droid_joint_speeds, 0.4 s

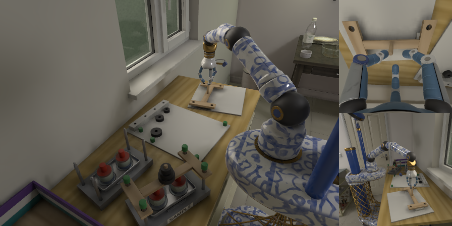R joints 38 59 -18 54 17 70 -119, 489 -441 129, -1 2 -100, 42 91 1, 36, tips 0 -26 146, 23 13 147, -23 13 147. Torso joints 592. Base. Camera 102 694 744, 41 -71 -58, -88 -47 -5

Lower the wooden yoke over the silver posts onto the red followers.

[0.05, 0.08, 0.01, -0.13, -0.01, 0.04, -0.02, 0.74, 0.000, 0.000, 0.000, 0.000, 0.000, 0.000, 0.000, 0.000, 0.000, 0.000, 0.000, 0.000, 0.000]
